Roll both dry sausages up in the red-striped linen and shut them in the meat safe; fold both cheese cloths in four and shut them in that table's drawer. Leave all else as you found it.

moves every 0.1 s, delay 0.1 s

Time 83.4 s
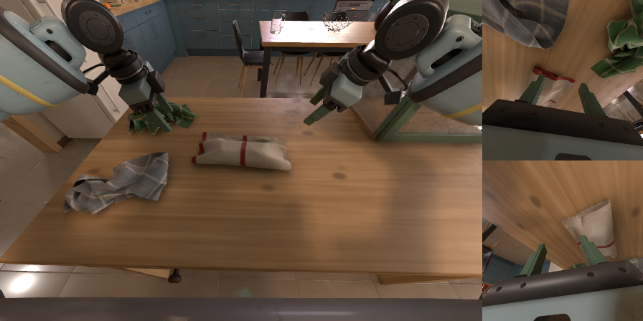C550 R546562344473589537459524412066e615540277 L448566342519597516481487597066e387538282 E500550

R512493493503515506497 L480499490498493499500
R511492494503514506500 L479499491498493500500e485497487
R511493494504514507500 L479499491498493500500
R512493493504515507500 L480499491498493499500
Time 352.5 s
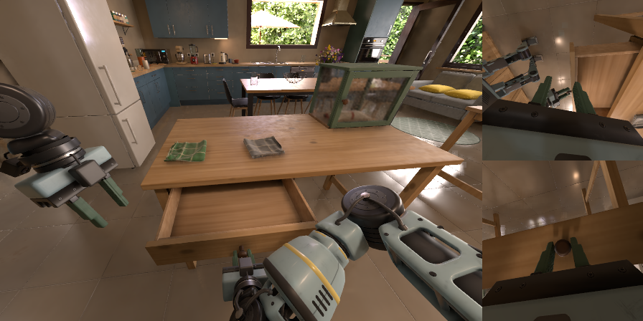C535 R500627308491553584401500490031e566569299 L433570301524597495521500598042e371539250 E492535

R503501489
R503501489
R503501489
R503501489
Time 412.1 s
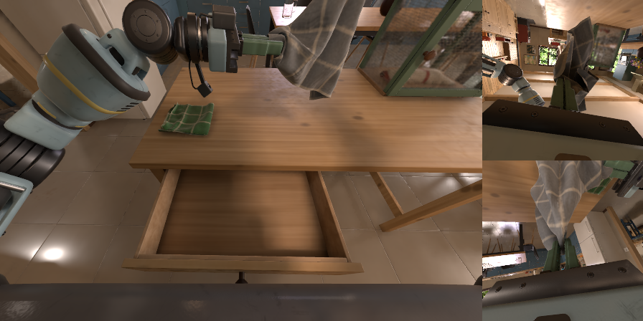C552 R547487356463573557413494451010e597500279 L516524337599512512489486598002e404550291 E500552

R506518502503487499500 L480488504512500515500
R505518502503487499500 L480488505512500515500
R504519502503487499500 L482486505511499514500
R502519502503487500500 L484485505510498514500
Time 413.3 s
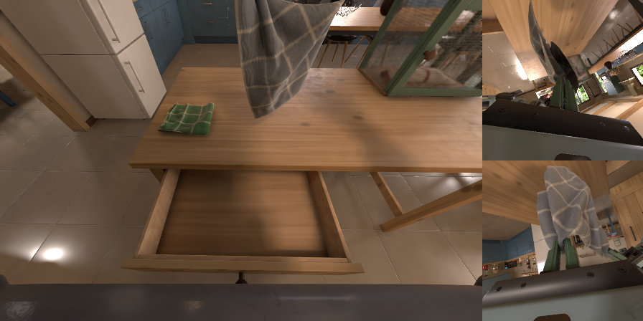C552 R543511357427559534456497410010e607525282 L499498344568558544495444583002e405508285 E500552

R488519499502486506500 L493472507507489514500
R489519499502486506500 L493472506507490514500
R490519499503486506500 L493472506507490514500e526477494
R490519499503487506500 L493471506507489514500e529483497
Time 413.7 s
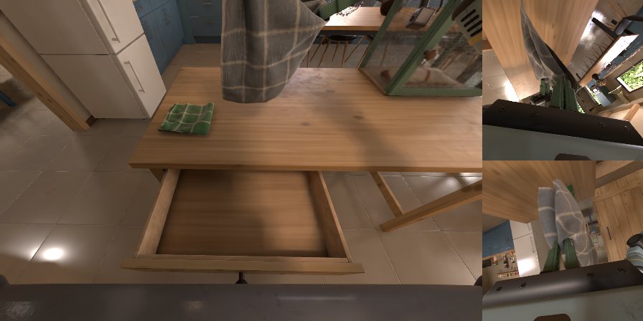C552 R538519357416551520475497403010e606533284 L496486347547565560495435575002e415495282 E500552

R490518499502488506500 L494474506506490513500e530486497
R491517499502488506510 L494476505506491512500e528487495
R493513499502491504504 L495481504505493510500e522490494
R495508499501494503517 L496486502504495507500e516493496
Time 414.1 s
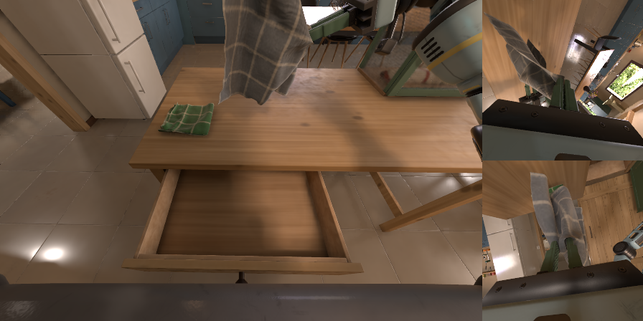C552 R534527356410542506494500400019e601540287 L494476350526566570498428569002e427489280 E500552

R497505499501496501500 L498492501
R499503500500498500533 L499497501501499501500
R501501500500500500500
R504501500500500501512
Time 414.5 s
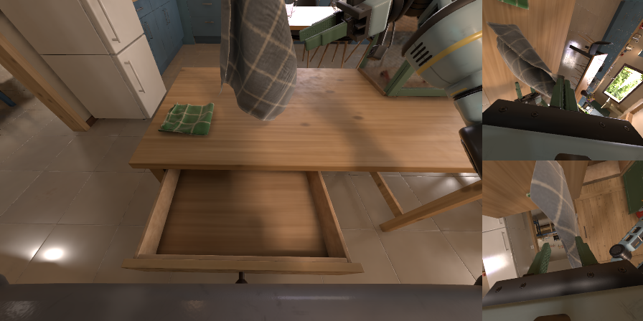C552 R533529356409541501499500400054e599542288 L493473350520565573499426567002e432487279 E500552

R510503500500500502500
R516505499500500503500
R522508499500499503500
R527509498500499504497
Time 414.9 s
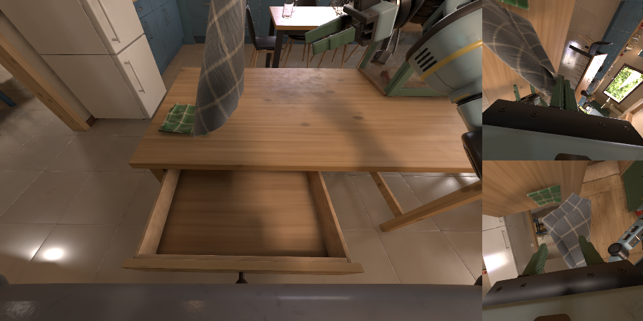C552 R538531356407538501499500400060e601544287 L493473350520565573499426567002e432487279 E500552

R529509498500499505500
R530510498500499505500
R529510499500499505500
R529510499500499505500
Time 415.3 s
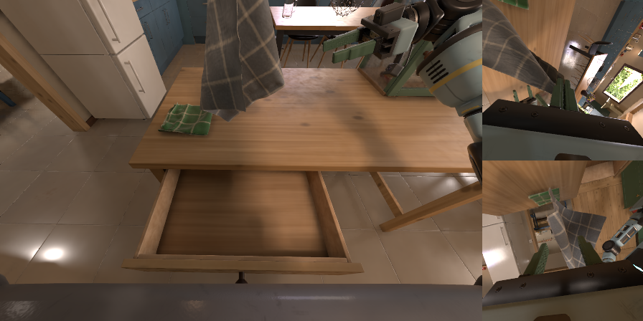C552 R550535355405531500500500400057e606547284 L493473350520565573499426567002e432487279 E500552

R526509498500499504500e507503495
R522507498500499504497e506500497
R516505499
R510504500500500501500
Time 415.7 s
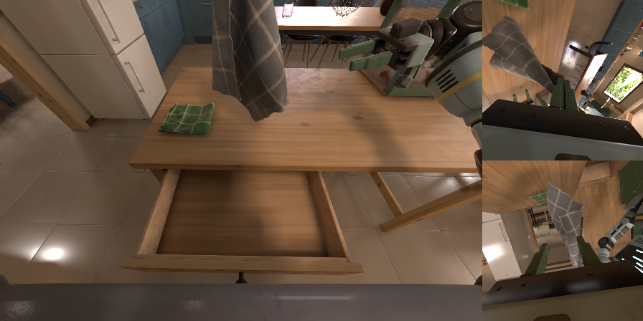C552 R561539354403525499501501400054e609549282 L493473350520565573499426567002e431487279 E500552

R504502500500500501500
hold
hold
R500499500
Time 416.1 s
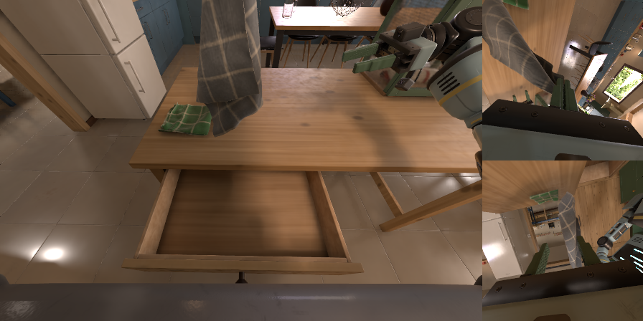C552 R563539354403524499501501400054e609550282 L493473350520565573499426567002e431487279 E500552

hold
R500500500
hold
hold
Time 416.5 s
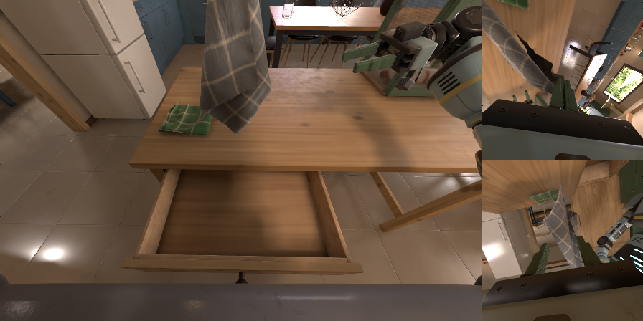C552 R563539354403524499501501400054e609550282 L493473350520565573499426567002e431487279 E500552

hold
hold
hold
hold
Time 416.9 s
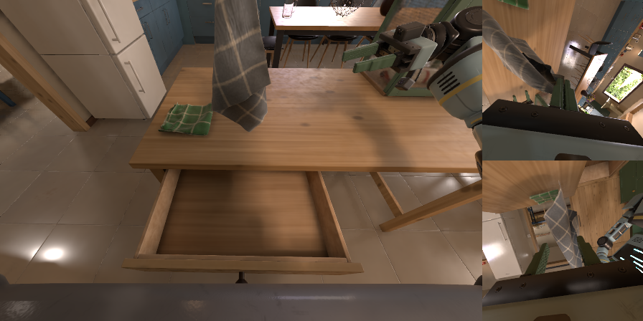C552 R563539354403524499501501400054e609550282 L493473350520565573499426567002e432487279 E500552

hold
hold
hold
hold
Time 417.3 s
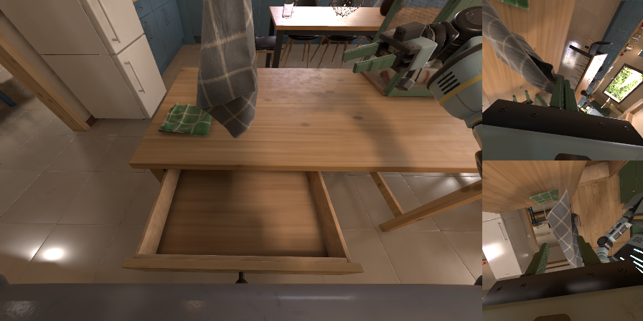C552 R563539354403524499501501400054e609550282 L493473350520565573499426567002e432487279 E500552

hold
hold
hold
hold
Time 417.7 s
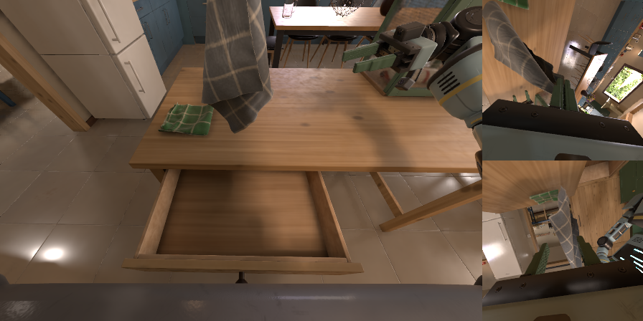C552 R563539354403524499501501400054e609550282 L493473350520565573499426567002e432487279 E500552

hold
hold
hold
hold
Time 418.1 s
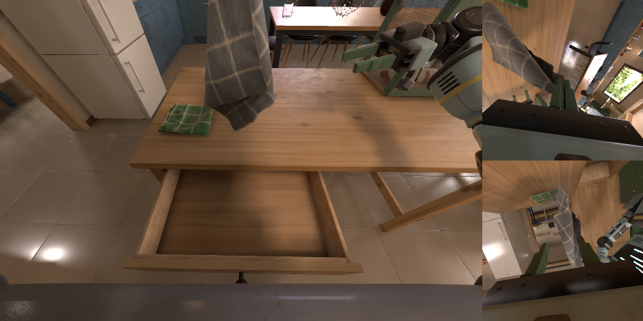C552 R563539354403524499501501400054e609550282 L493473350520565573499426567002e432487279 E500552

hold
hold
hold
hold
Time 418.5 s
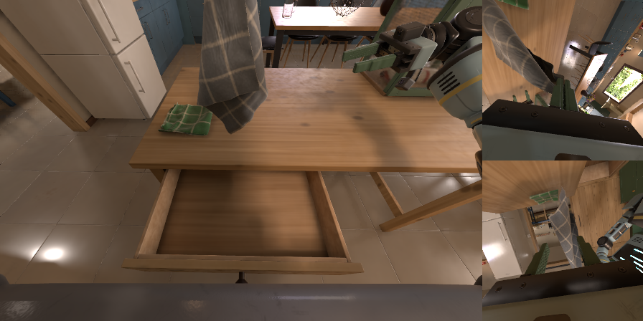C552 R563539354403524499501501400054e609550282 L493473350520565573499426567002e432487279 E500552

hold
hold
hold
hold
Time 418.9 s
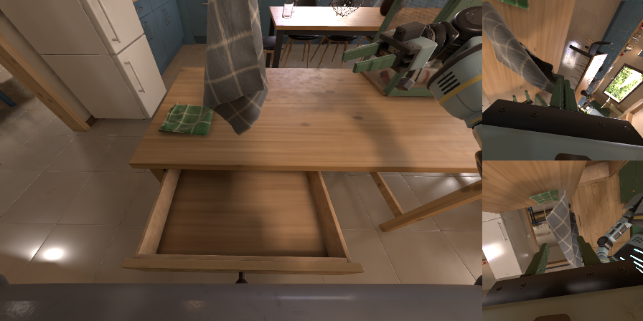C552 R563539354403524499501501400054e609550282 L493473350520565573499426567002e432487279 E500552

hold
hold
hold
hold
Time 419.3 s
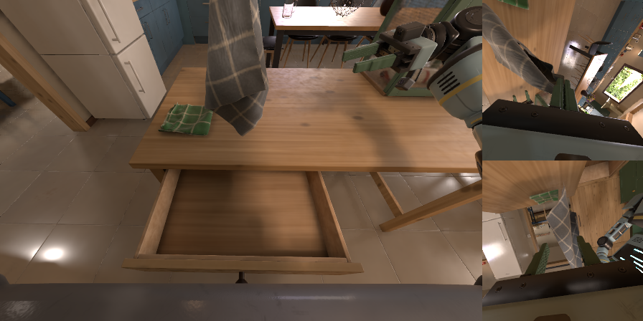C552 R563539354403524499501501400054e609550282 L493473350520565573499426567002e432487279 E500552

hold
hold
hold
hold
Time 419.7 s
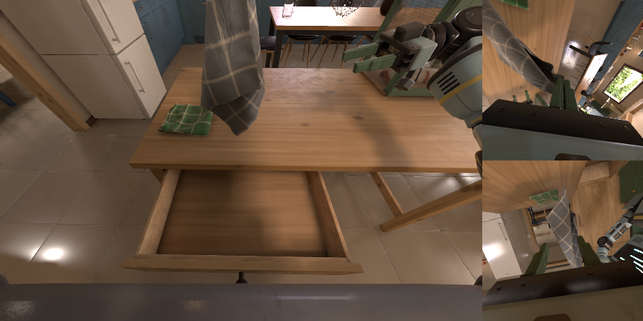C552 R563539354403524499501501400054e609550282 L493473350520565573499426567002e432487279 E500552

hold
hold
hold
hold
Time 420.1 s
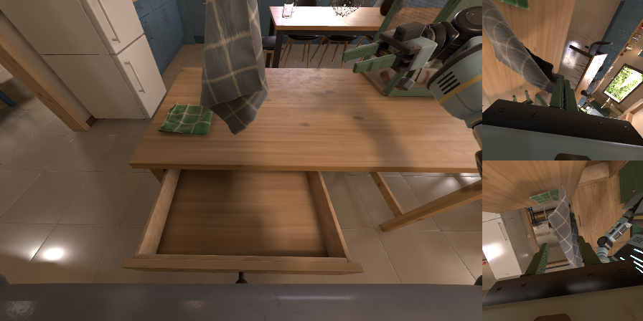C552 R563539354403524499501501400054e609550282 L493473350520565573499426567002e432487279 E500552

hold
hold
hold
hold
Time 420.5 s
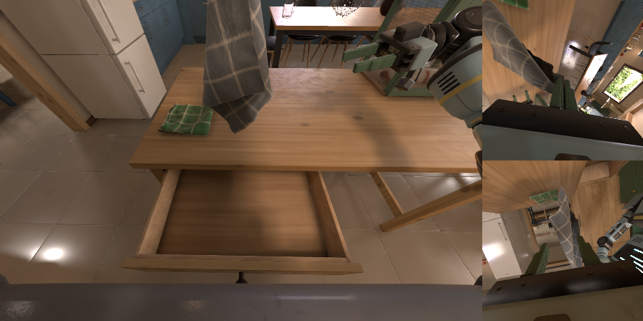C552 R563539354403524499501501400054e609550282 L493473350520565573499426567002e432487279 E500552

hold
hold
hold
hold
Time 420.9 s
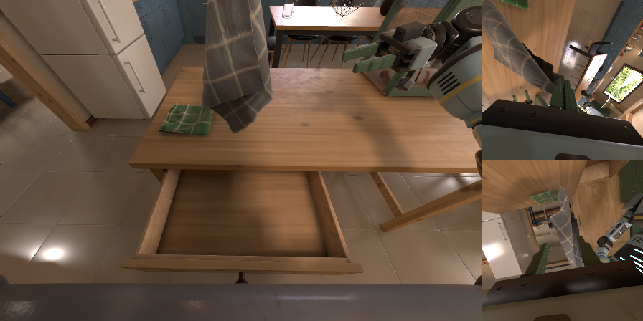C552 R563539354403524499501501400054e609550282 L493473350520565573499426567002e432487279 E500552

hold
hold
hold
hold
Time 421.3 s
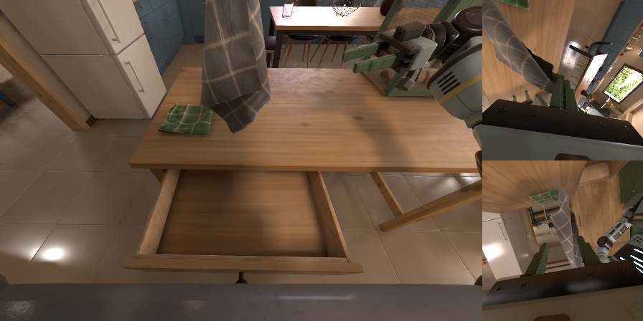C552 R563539354403524499501501400054e609550282 L493473350520565573499426567002e432487279 E500552

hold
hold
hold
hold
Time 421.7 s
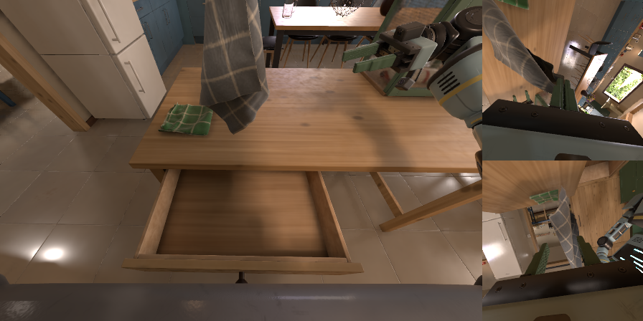C552 R563539354403524499501501400054e609550282 L493473350520565573499426567002e432487279 E500552

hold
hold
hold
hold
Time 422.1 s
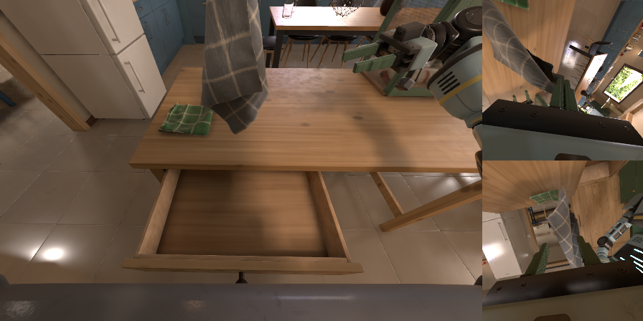C552 R563539354403524499501501400054e609550282 L493473350520565573499426567002e432487279 E500552

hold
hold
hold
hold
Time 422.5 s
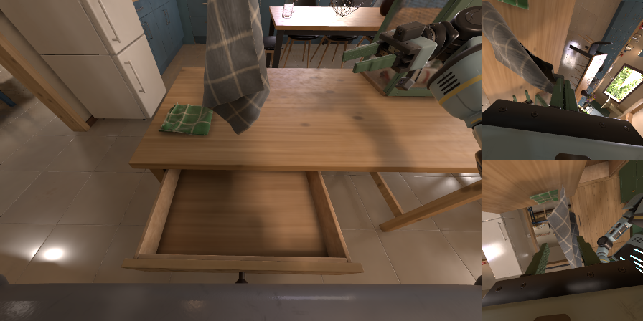C552 R563539354403524499501501400054e609550282 L493473350520565573499426567002e432487279 E500552

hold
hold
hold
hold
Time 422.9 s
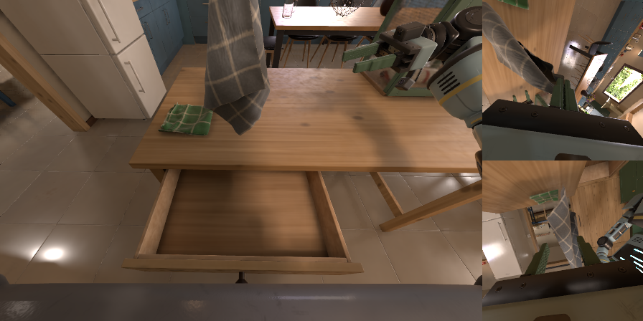C552 R563539354403524499501501400054e609550282 L493473350520565573499426567002e432487279 E500552

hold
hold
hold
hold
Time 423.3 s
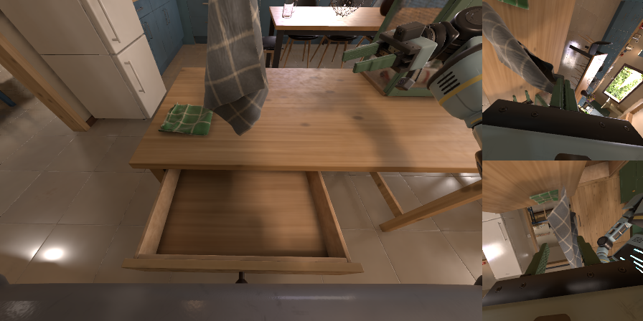C552 R563539354403524499501501400054e609550282 L493473350520565573499426567002e432487279 E500552

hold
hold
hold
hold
